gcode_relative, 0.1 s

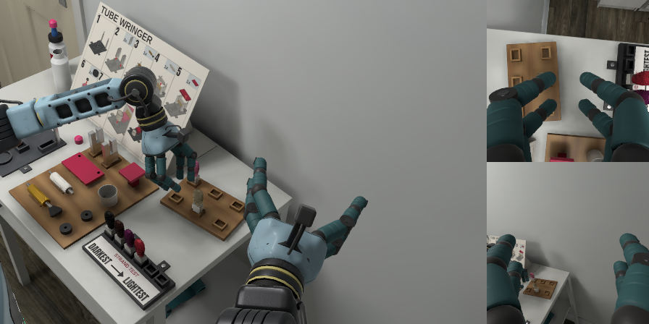R 471 -168 491, 78 62 -7, 61 -78 -13, 112, tips 19 -66 131, 19 66 131, -19 66 131, -19 -66 131. L 507 228 144, 14 -46 -88, -95 -30 1, 25, tips 19 21 131, 19 -21 131, -19 -21 131, -19 21 131. Base. Camera 123 -477 980, 45 56 -69, 83 -56 8

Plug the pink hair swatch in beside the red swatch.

T2 G91 G1 X19.6 Y12.7 Z-1.4 A1.0 B0.1 C0.9 S25.4
